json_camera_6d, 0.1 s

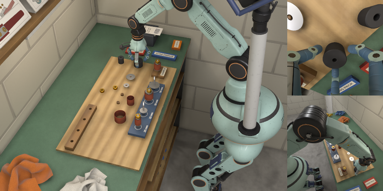R -29 -189 1969, 1 72 69, 12 -69 72, 62, tips 0 -39 146, 34 19 147, -33 20 146. Base. Camera 1268, 0 -72 -69
{"arm": {"position": [-0.029, -0.189, 1.969], "rotation": [-0.993, -0.078, 0.092, 0.121, -0.686, 0.718], "gripper": 0.062, "thumb": [0.000, -0.039, 0.146], "index": [0.034, 0.019, 0.147], "middle": [-0.033, 0.020, 0.146]}, "base": [0.000, 0.000, 0.000]}

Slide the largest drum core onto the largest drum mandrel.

{"arm": {"position": [-0.028, -0.188, 1.969], "rotation": [-0.993, -0.079, 0.092, 0.121, -0.686, 0.718], "gripper": 0.053, "thumb": [0.000, -0.034, 0.146], "index": [0.030, 0.017, 0.147], "middle": [-0.029, 0.017, 0.146]}, "base": [0.000, 0.000, 0.000]}
